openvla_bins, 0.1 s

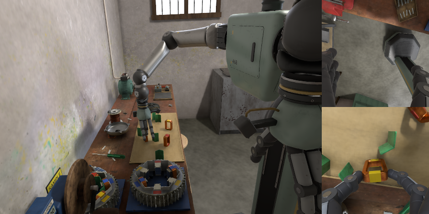R -91 139 1200, 5 93 36, 28 33 -90, 40, tips 0 -30 145, 23 104 128, 0 27 146, -23 100 131. L 197 121 339, 4 92 38, -16 -37 92, 126, tips 0 76 145, 23 -74 147, 0 -74 147, -23 -74 147. Base. Camera 649, -4 -92 -38

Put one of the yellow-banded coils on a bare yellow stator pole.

128 126 127 128 128 128 50 128 128 128 128 128 128 128 128 128 128 128 128 128 128 128 128 128 128 255 128 128 128 128 128 128 128 128 128 128 128 128 128 128 128
